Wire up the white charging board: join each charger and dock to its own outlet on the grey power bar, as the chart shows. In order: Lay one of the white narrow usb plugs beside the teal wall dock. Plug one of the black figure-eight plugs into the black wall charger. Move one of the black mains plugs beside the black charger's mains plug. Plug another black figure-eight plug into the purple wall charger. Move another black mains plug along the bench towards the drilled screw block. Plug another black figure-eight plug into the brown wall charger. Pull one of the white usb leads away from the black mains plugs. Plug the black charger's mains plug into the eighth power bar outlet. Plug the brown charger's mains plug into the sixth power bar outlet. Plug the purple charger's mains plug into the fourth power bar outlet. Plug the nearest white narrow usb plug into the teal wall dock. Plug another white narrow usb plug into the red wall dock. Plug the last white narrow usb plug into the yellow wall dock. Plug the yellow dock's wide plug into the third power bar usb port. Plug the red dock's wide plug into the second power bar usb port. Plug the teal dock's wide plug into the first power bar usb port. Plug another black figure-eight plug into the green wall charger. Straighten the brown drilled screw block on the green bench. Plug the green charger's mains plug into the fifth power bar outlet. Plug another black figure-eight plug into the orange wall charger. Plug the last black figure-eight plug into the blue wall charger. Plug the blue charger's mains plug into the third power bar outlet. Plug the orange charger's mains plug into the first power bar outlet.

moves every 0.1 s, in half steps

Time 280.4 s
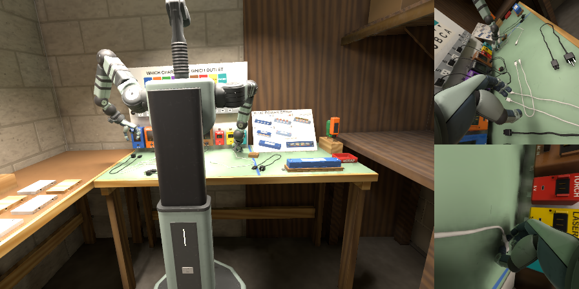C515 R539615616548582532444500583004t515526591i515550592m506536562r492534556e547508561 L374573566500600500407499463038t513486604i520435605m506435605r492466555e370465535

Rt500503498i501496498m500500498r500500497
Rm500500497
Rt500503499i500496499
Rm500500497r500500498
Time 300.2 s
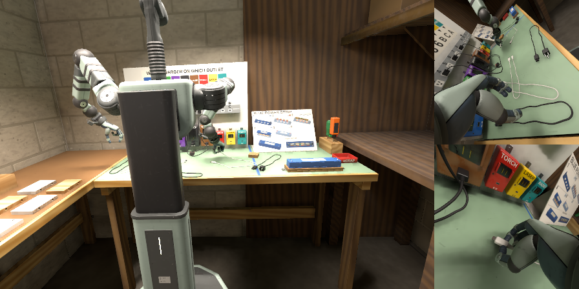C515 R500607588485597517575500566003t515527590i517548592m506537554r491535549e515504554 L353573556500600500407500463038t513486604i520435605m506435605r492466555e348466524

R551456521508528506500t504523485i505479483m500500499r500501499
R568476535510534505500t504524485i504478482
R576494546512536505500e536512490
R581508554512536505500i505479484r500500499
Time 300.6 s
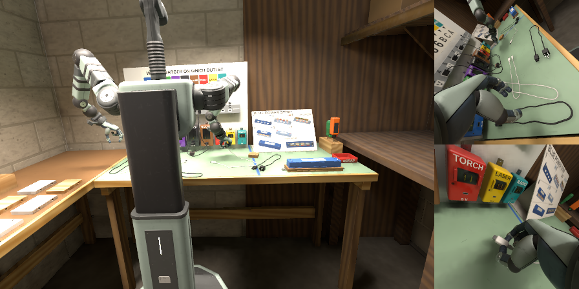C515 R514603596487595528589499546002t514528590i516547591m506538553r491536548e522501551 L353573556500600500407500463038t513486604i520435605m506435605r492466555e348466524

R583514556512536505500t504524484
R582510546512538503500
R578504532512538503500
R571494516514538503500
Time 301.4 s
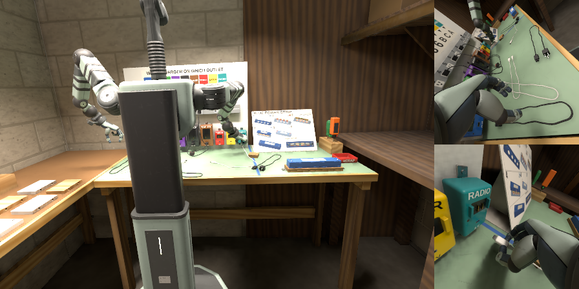C515 R542601611502588547600500497001t514528590i516547591m506538553r491536547e527509550 L353573556500600500407500463038t513486604i520435605m506435605r492466555e348466524

R517494551504510500500
R506496534
R503498510
hold
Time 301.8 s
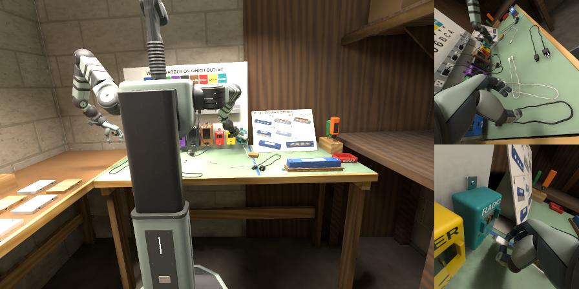C515 R543601617503588548600500494001t514528590i516547591m506538553r491536547e524512552 L353573556500600500407500463038t513486604i520435605m506435605r492466555e348466524

hold
hold
hold
R502500506498498500500
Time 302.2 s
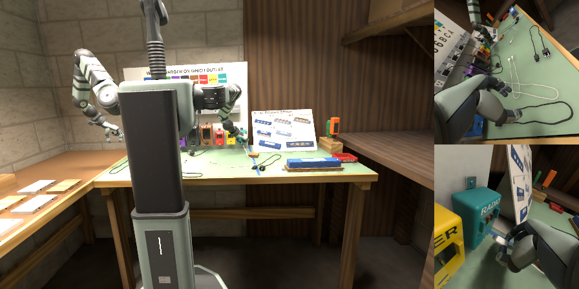C515 R543601617503588548600500495001t514528590i516547591m506538553r491536547e524512552 L353573556500600500407500463038t513486604i520435605m506435605r492466555e348466524

R505502512496498500500
R507502514496498502500
R505502514496498502500
R505500512
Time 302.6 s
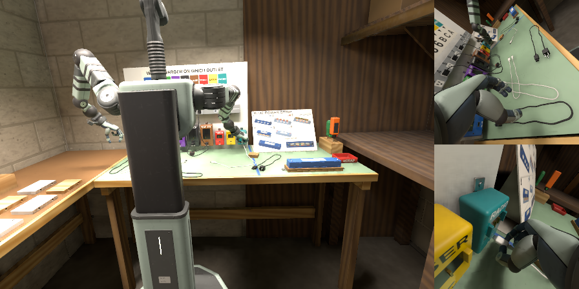C515 R544602621501589545600501496001t514528590i516547591m506538553r491536547e522514552 L353573556500600500407500463038t513486604i520435605m506435605r492466555e348466524

R502500508498498500500
R502500504
R502500502
R502500502
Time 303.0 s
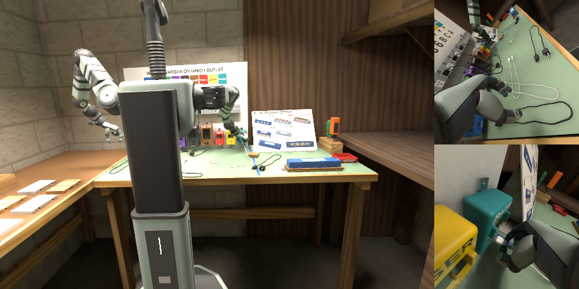C515 R544602621501590545600501497001t514528590i516547591m506538553r491536547e521515553 L353573556500600500407500463038t513486604i520435605m506435605r492466555e348466524

hold
R502498502
hold
hold
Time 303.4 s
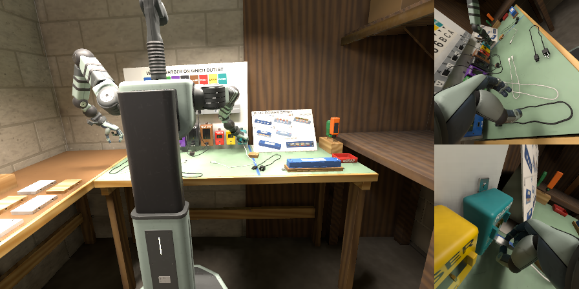C515 R545602622501590545600501497001t514528590i516547591m506538553r491536547e521515553 L353573556500600500407500463038t513486604i520435605m506435605r492466555e348466524

R500500502502500494500
R500500504501500490500
R498498504500500502500
R498494504501500516500
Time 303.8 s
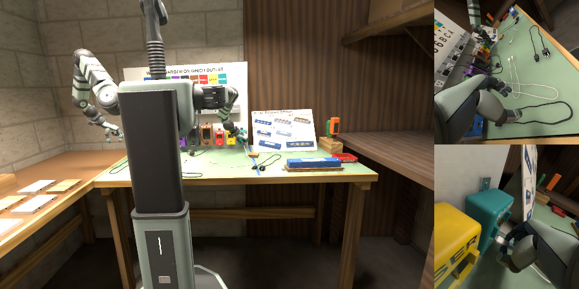C515 R545602622502590545600500497001t513528590i516547591m506538553r491536547e519516553 L353573556500600500407500463038t513486604i520435605m506435605r492466555e348466524

R498494506501500512500
R500496506500500498500
R498498506
R498498506502500496500
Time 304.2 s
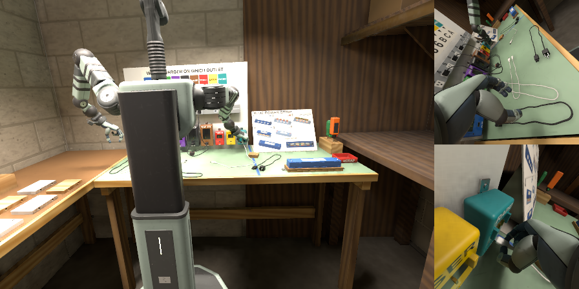C515 R545602622501590544600501496001t512529590i516547591m506538553r491536547e520515553 L353573556500600500407500463038t513486604i520435605m506435605r492466555e348466525

hold
hold
R498496506500500494500t507524483i505479485m500500499
R496496508499500490500
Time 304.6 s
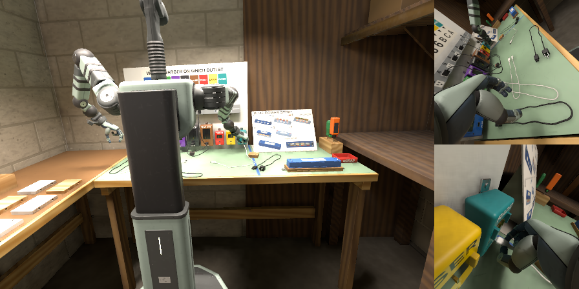C515 R545602622503590544600499496001t512529590i516547591m506538553r491536547e519516553 L353573556500600500407500463038t513486604i520435605m506435605r492466555e348466525

R496496508502500504500
R496496508503500520500
R498496508503500514500
R498496508502498496500
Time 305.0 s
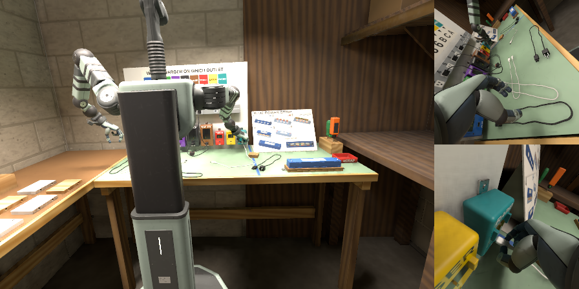C515 R545602622498589545600504496001t513529590i515547591m506538552r491536547e521515552 L353573556500600500407500463038t513486604i520435605m506435605r492466555e348466525

hold
hold
hold
R496496506500500500500
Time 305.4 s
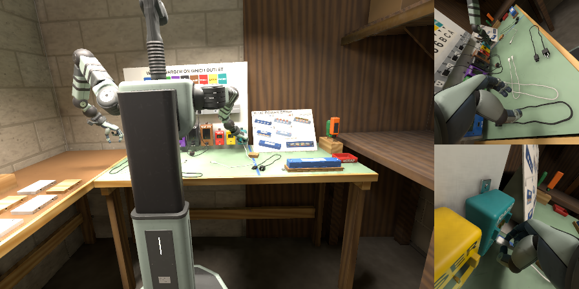C515 R545602622501589545600501497001t513529590i515547591m506538552r491536547e520516553 L353573556500600500407500463038t513486604i520435605m506435605r492466555e348466525

Rt506519488i504483489
R498498504t502507497i501493497
R500500502t500499500i500499500
R502498502i500501500
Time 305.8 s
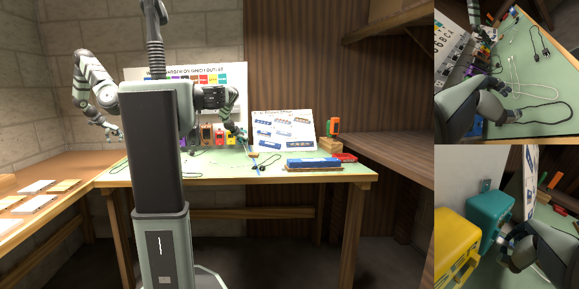C515 R545602623501589545600501497003t512527590i515549592m506538552r491536547e520516553 L353573556500600500407500463038t513486604i520435605m506435605r492466555e348466525

Rt500499500
Ri500500499
R500500494t501498499i500502499
R499498486502502500500t501494500i499507499m500499503r500499502
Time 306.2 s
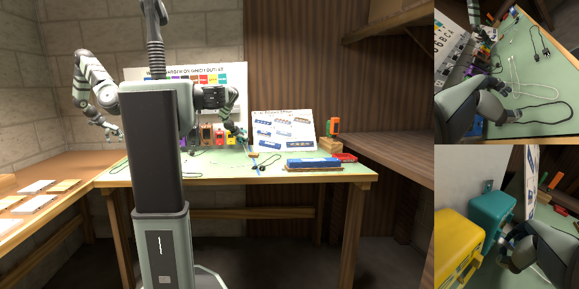C515 R544602623501589545600501497006t513525590i515550591m506538552r491536547e520516553 L353573556500600500407500463038t513486604i520435605m506435605r492466555e348466524

R499496480506502500500t501494500i499508500m500499505r500499504
R499496478506504500500t501497500i499505500r500499504
R499498478506504500500t501501500i500501500m500500505r500499505
R499498486i500499500m500500505r500499504
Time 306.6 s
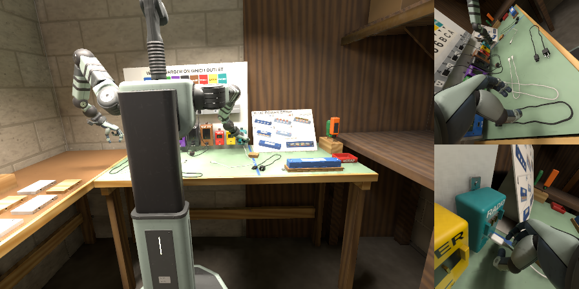C515 R544602619502587548600500494012t514522590i514557591m506536558r491534552e522513552 L353573556500600500407500463038t513486604i520435605m506435605r492466555e348466524

Rr500499504
Rm500500503
hold
Rt500501500i500499500
R502502494t500504500i500495500
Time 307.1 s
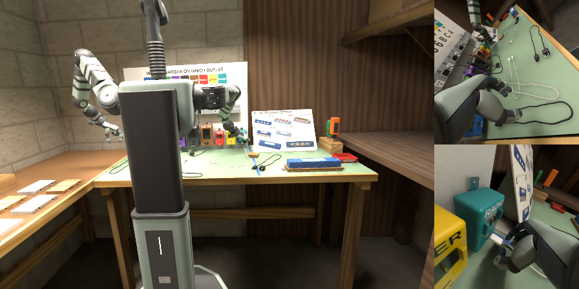C515 R544602619502587548600500494010t514523590i514555591m506536562r491533555e523513552 L353573556500600500407500463038t513486604i520435605m506435605r492466555e348466524

R502504492
Rt500504500i500495500
Ri500495500
Ri500495500
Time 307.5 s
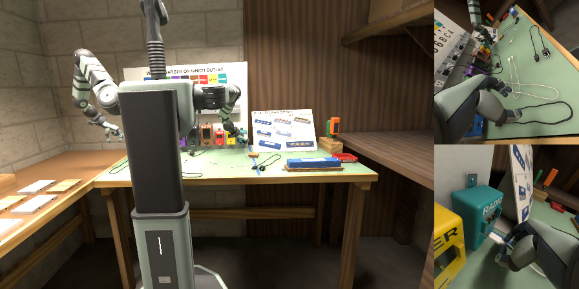C515 R544602618502587548600500494003t514527590i515549592m506536562r491533555e523513552 L353573556500600500407500463038t513486604i520435605m506435605r492466555e348466524

Rt500502500i500495500
R500496500t500502500i500495500
R500494504t500503500i500495500
R498494506t500502500i500500499
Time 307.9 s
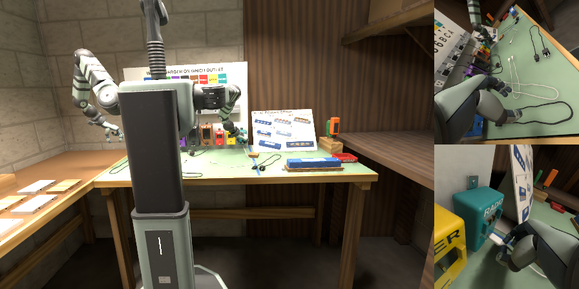C515 R544602619503588548600500494000t514529591i516545593m506536562r491533555e523513552 L353573556500600500407500463038t513486604i520435605m506435605r492466555e348466524

R498494508t502508495i502492494m500500499r500500499
R499496510t503517489i504484487m500500497r500500498
R497496510t504522484i505479482r500500497
R497496510m500500497
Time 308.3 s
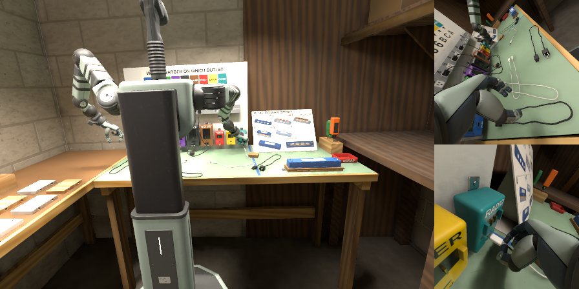C515 R544602619503588548600500494000t514530590i516546591m506536560r491533553e522514552 L353573556500600500407500463038t513486604i520435605m506435605r492466555e348466525

R497496510502498500500t504522485i505478482m500500497r500500498
Rr500500498
Rm500500497r500500498
hold
R495492512t505522484i506478481m500500497r500501498
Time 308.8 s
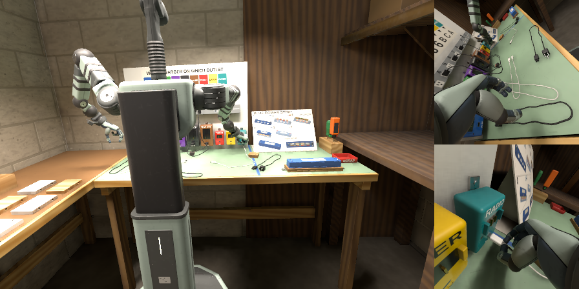C515 R544602619503588548600500495000t514531590i516546592m506537556r491533551e522514552 L353573556500600500407500463038t513486604i520435605m506435605r492466555e348466525

R493490516
R491490518
R491492520m500501499r500501498
hold
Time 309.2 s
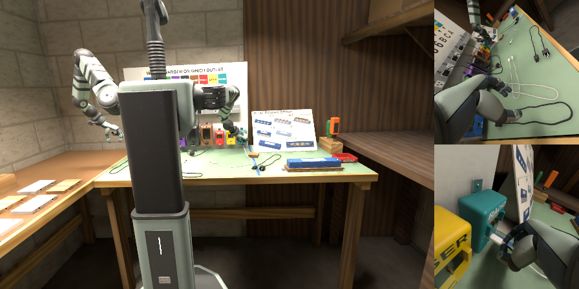C515 R544601620503588548600500494000t514531590i515546592m506537554r491534549e521514553 L353573555500600500407500463038t513486604i520435605m506435605r492466555e348466525

hold
R498496504t503517489i504482486
R500498498t501506497i501493496
R500498496t500499500i500501500r500500501
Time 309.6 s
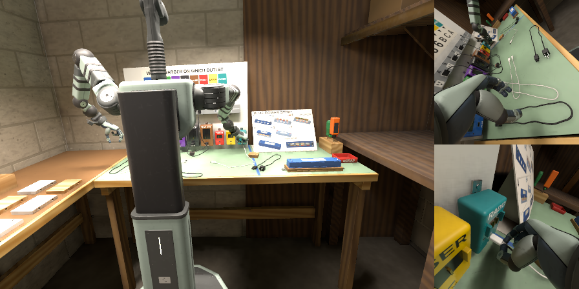C515 R544601620503588548600500495000t514531590i515546592m506537553r491535548e522514552 L353573556500600500407500463038t513486604i520435605m506435605r492466555e348466525

R500496494
R499484488500500500500t500499500i500501500
R499472478t500498500i500501500
R489462471t500496500i500503500m500499501
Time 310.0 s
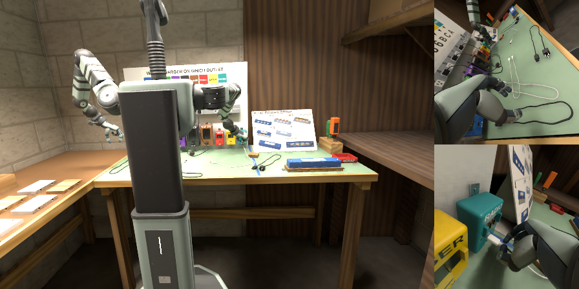C515 R544599619503588548600500495000t514530590i515547592m506537553r491535549e524510552 L353573556500600500407500463038t513486604i520435605m506435605r492466555e348466524

R476460467t500494500i499507499m500499504r500499503
R461466472t500491501i499509499m500499506r500499504
R455478480t500493500i499508499m499499506r500499505
R467488490t500496500m499500505r500499504
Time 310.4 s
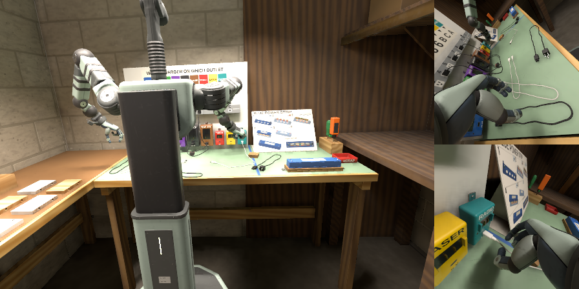C515 R536592613503587548600500495011t514522591i514556591m506536559r491534552e524504551 L353573556500600500407500463038t513486604i520435605m506435605r492466555e348466524

R488496495
Rm500501502
Rr500500501
hold
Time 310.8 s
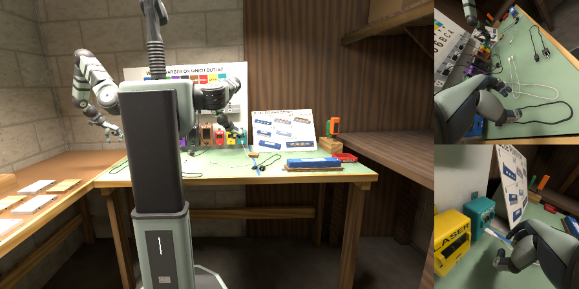C515 R535591612503588548600500495014t514521590i514558591m505537562r491533555e523503551 L353573556500600500407500463038t513486604i520435605m506435605r492466555e348466524

hold
Lt500501500i500499500m500501500
Lt500506501i499493501m499508497
Lt500514501i496484501m499523482
Lt500521500i495481500m499525469
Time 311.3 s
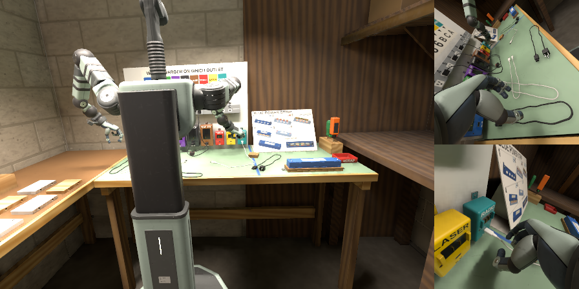C515 R535591612503588548600500495014t514521590i514558591m505537562r491533555e523503551 L353573556500600500407500463043t512492605i519428606m505445600r492466555e348466524

Lt500519498i495483498m500518465
Lm500506477
Li497496499m501503490
Lm501501495
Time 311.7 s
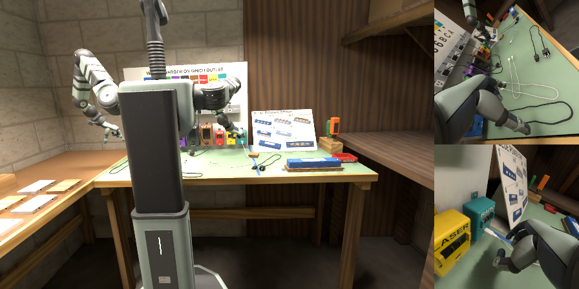C515 R535591612503588548600500495014t514521590i514558591m505537562r491533555e523503551 L353573556500600500407500463060t512510603i514412604m505463566r492466555e348466524

hold
R501494480500494500500 L522496499498494498500t500497501i499503501m500500497
R501486448498486498500e541476478 L556492503492482492500t500495501i500507501
R504482432496476498500 L589494507487472487500t500496501
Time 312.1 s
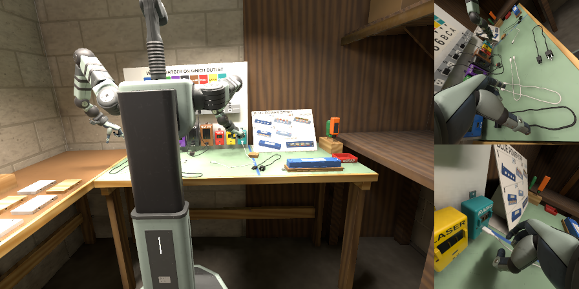C515 R534591610502588548600500498014t514521590i514558591m505537562r491533555e527501549 L355573556501600498408500460059t512509604i512413604m505463563r492466555e349464525

R507482438494466498500 L607506511485468485500t500496501
R508488452492462498500 L611518514485468485500t500496501i500503501
R504488464494460498500 L609526518487468485500t500491502i500508502m500500498r500500499
R505490472494460496500 L607532521487468485500t500499500i500500501m500499500r500500501
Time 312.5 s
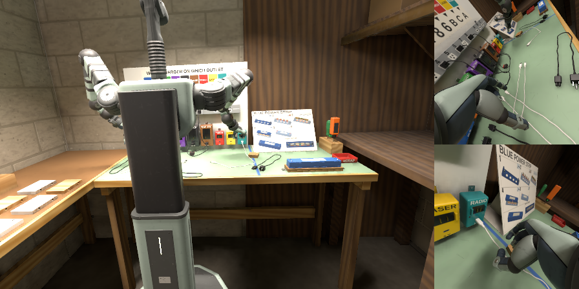C515 R535588597490590542597498525014t514521590i514558591m505537562r491533555e539494540 L380576559515598489422504438048t512503605i513421606m505464562r492466555e352466530

R505490476494460496500 L605534519487468483500t500497501i500504501m500500499r500500499
R505490478494460496500 L605534517489466483500t500492501i500509500m500500498r500500498
R505490478494460496500 L603534517489466483500t501481501i501520500
R505490476494460494500 L601536517489466483500t501474499i502525497m500500497r500500498
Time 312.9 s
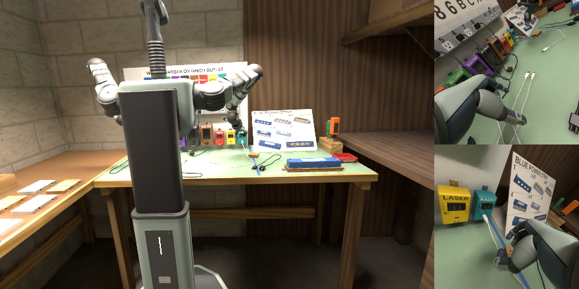C515 R536586593482592534586497552014t514521590i514558591m505537562r491533555e549490530 L402583563529594485439506421034t513494607i513431607m505463560r492466553e355475540

R505490476494460494500 L593536517489466483500t501482499i501516498m500500497r500500498
R505488474496458494500 L583534514489466481500t500518498i499479499m500500503r500500502
R505488472496458494500e546508430 L573532512489466481500m500501503r500500503
R504488468496460494500e542512430 L559530509491466480500
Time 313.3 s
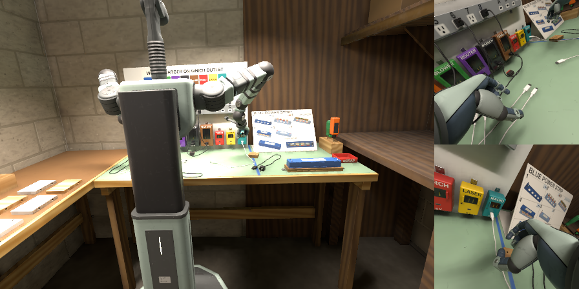C515 R537584588478594526570497572014t514521590i514558591m505537562r491533555e559490516 L419589566543589485458505409026t513487606i513434607m505464560r492466553e360488551

R504486466496460492500e535514434 L544528504491466480500m500500502
R504484464496460492500e531512432 L532532502491466480500
R502484464496460492500e525512437 L526540501491466480500
R500486462498460492500e519508441 L522550499493472482500
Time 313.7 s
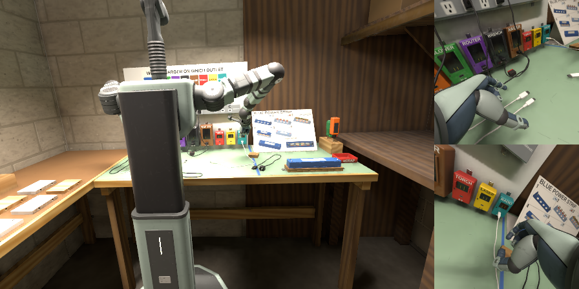C515 R537582580476596515543497590014t514521590i514558591m505537562r491533555e566493501 L429597568559580493485502401049t513503605i513419605m505464562r492466555e362503556

R500486460498460492500e511502449 L520560499495480488500
R500484458498460494500e498474464 L516552499498490494500
R502484456498460492500e483444483 L508526498
R504482456500460492500e474432497
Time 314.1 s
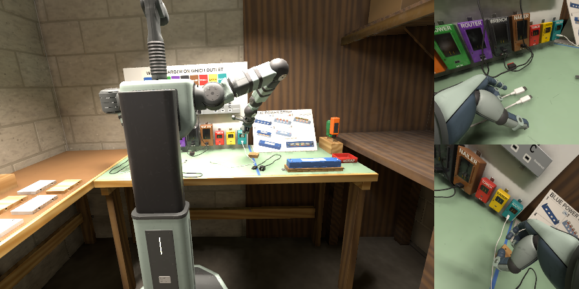C515 R538579572478597507515496599014t514521590i514558591m505537562r491533555e566488493 L433607568564577496495500400049t513503605i513419605m505464563r492466555e364516557

R502484456500460492500e470434508
R500484458500460492500e469442514
R500488460500460492500e467450520 L498500498
R502488462500460492500e465456526
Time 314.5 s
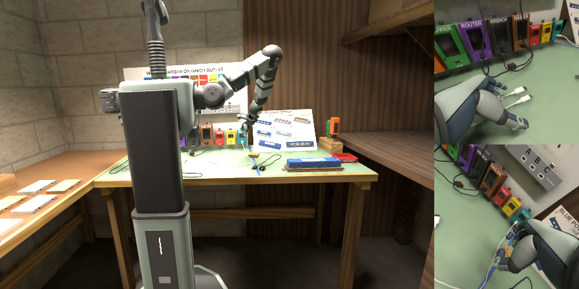C515 R538576564482598502490496599014t514521590i514558591m505537562r491533555e559475495 L433606568564577496494500400049t513503605i513419605m505464563r492466555e365516557

R502490464500460492500e466462532
R502490466500460494500e466468536
R502492468502460494500e468476540
R502492470502460494500e468480544
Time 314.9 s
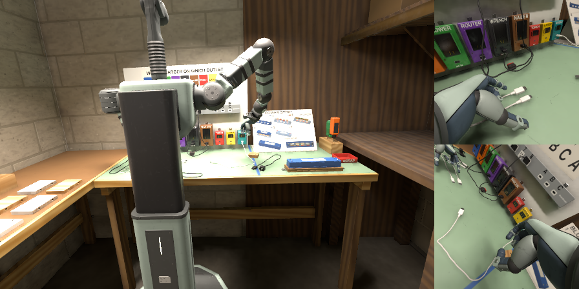C515 R539574557487599498462497592014t514521590i514558591m505537562r491533555e552468502 L433606568564577496494500400049t513503605i513419605m505464563r492466555e365516557

R503492472502460492500e470486542
R503494474504460492500e479492529
R503494474504460494500
R505496474504460494500
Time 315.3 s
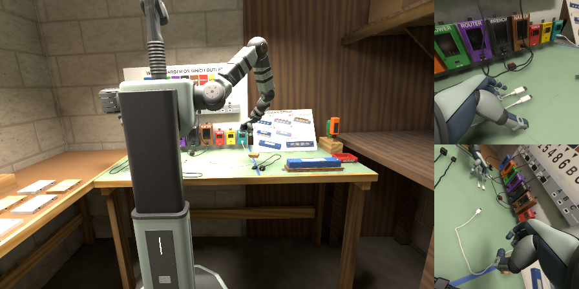C515 R541573551494600497434498575014t514521590i514558591m505537562r491533555e547465507 L433606568564577496494500400049t513503605i513419605m505464563r492466555e365516557

R505496476504460494500
R505498478504462494500
R505498480504462494500
R503498484504470496500
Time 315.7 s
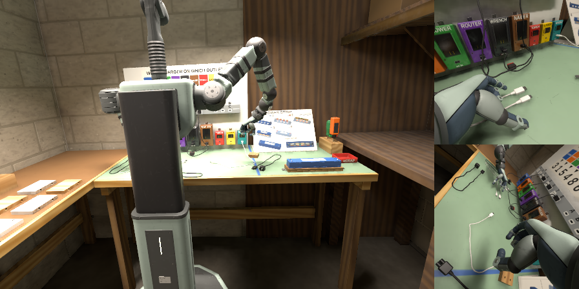C515 R542573547499600499417500556014t514521590i514558591m505537562r491533555e546465510 L433606568564577496494500400049t513503605i513419605m505464563r492466555e364516557

R501498490502484498500
hold
hold
R498500498500500500500
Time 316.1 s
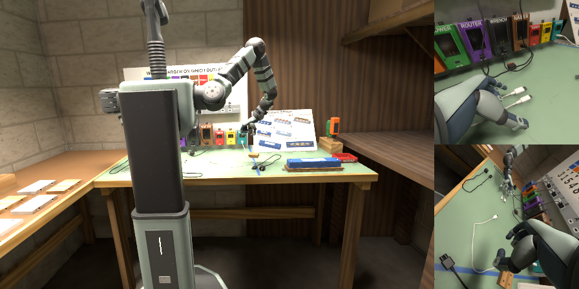C515 R543573546500600500412500547014t514521590i514558591m505537562r491533555e546465510 L433606568564577496494500400049t513503605i513419605m505464563r492466555e364516557

hold
hold
L496500498
hold
hold
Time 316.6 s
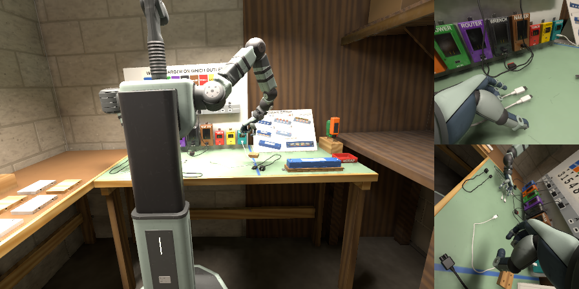C515 R543573546500600500412500547014t514521590i514558591m505537562r491533555e546466511 L433607568564577496494500400049t513503605i513419605m505464563r492466555e364516557

hold
L517504489494500506500
R498498498 L539510480489500513500
L549510475487500517500
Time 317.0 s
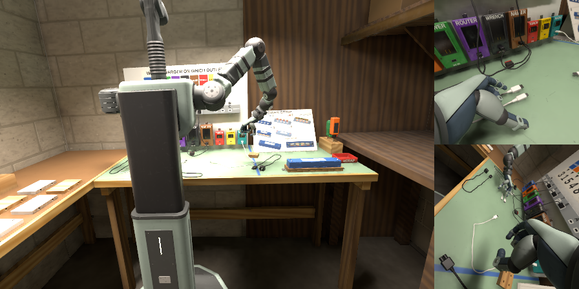C515 R542573546500600500412500547014t514521590i514558591m505537562r491533555e546466511 L436608566561579493494496400049t513503605i513419605m505464563r492466555e369514559

L545512478487502517500
L527516485
L508520494498500504500
L496518496
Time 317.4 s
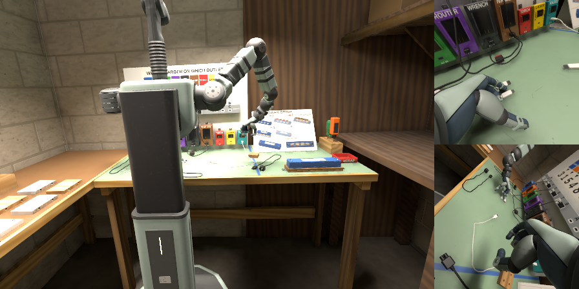C515 R543573546500600500412500547014t514521590i514558591m505537562r491533555e546465511 L443611563554583488494490401049t513503605i513419605m505464563r492466555e378512561

L496510500
L498504506
L501500514
L499500522
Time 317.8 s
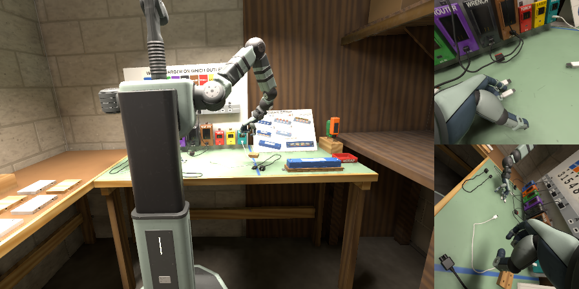C515 R542573546500600500412500547014t514521590i514558591m505537562r491533555e546465511 L443613565554583488494490401049t513503605i513419605m505464563r492466555e379513561

L499500524i500499500
L499500522
L499498520
L499498512
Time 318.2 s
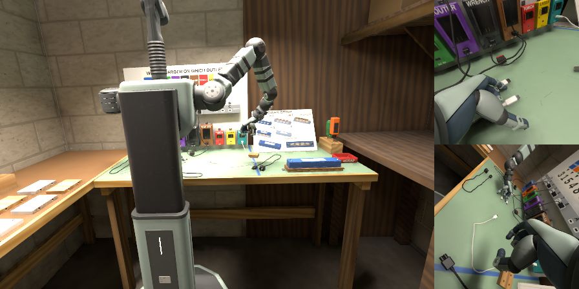C515 R542573546500600500412500547014t514521590i514558591m505537562r491533555e546465511 L443613570554583488494490401050t513503605i513419606m505464563r492466555e379512561

hold
hold
hold
hold
L498504498506500500500t500498498i500503497
